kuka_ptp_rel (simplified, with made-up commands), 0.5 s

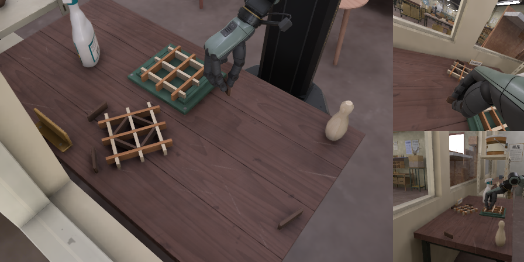R joints -7 -6 111 -22 -69 51, 564 8 110, 19 14 -97, 77 -64 6, 2, tips 19 44 148, 30 65 150, 10 67 149, -14 52 67. Torso joints 719. Base. Camera 1151 296 777, -50 -33 -80, -52 85 -2

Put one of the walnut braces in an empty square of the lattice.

PTP_REL {A1 14.55, A2 -4.69, A3 3.14, A4 2.34, A5 2.86, A6 -3.50}
GRIP(0.0)
